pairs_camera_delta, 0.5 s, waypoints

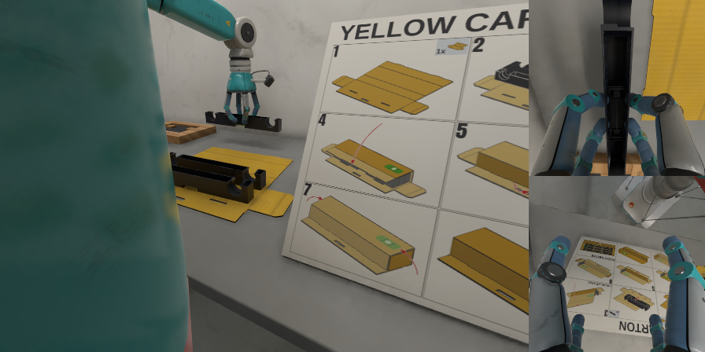R 270 -133 -9, 0 90 43, -51 -37 78, 126, tips 0 -73 123, 72 0 123, 0 72 123, -72 0 123. L -66 -174 628, 0 90 44, 34 41 -85, 31, tips 0 22 123, 22 0 123, 0 -22 122, -22 0 122. Base. Head 60 26. Camera 203, 0 -90 -43

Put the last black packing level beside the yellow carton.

R: position x=+0 y=+0 z=+0 rotation rx=+0.1 ry=+0.0 rz=+0.0 | L: position x=-26 y=+65 z=-125 rotation rx=-0.4 ry=-0.5 rz=+0.0 grip=-15 thumb thumb_x=+0 thumb_y=-17 thumb_z=-8 index index_x=-25 index_y=+0 index_z=-13 middle middle_x=+0 middle_y=+23 middle_z=-12 ring ring_x=+22 ring_y=+0 ring_z=-11 | base forward=+0 left=+0 turn_left=+0.0
